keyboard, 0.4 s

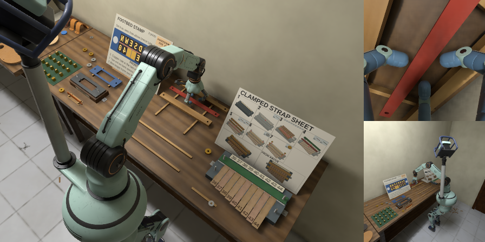R 67 1116 1012, 1 100 1, 63 -1 77, 45, tips 0 -31 133, 26 15 133, -26 15 132. Base. Camera 1954, 0 79 61, 100 0 0

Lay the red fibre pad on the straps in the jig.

> f2 w1 x1 thumb 0 1 0
